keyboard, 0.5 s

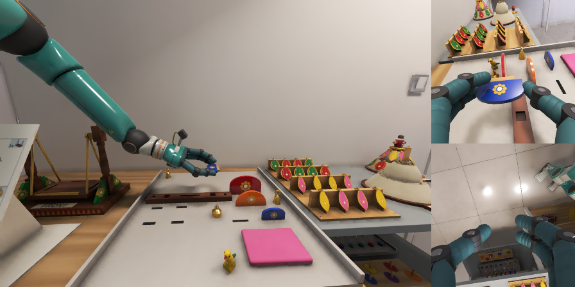R 466 -44 -207, 0 100 2, -100 0 9, 29, tips 0 -24 145, 12 23 146, -12 23 147. L -15 164 435, 92 37 10, 3 19 -98, 46, tips 0 32 145, 12 -23 145, -12 -39 147. Base. Head 46 11. Camera 284, 0 20 98, 100 0 0

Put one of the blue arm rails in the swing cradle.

L> a8 r4 w44 i5 q8 j8 x15
